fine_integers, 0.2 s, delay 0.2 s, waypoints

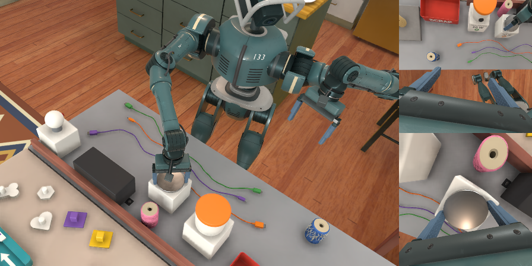R 592 -51 112, 0 0 -100, 53 -85 0, 98. L 394 302 382, 24 -12 -96, -42 -91 1, 110. Base. Camera 1220 214 1097, -65 -20 -73, -40 91 12
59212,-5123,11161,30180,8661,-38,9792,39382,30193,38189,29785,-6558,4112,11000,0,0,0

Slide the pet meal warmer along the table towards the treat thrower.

58984,-5318,10453,30131,8860,-70,8356,39510,30268,38061,29617,-6595,4098,11000,47,60,11
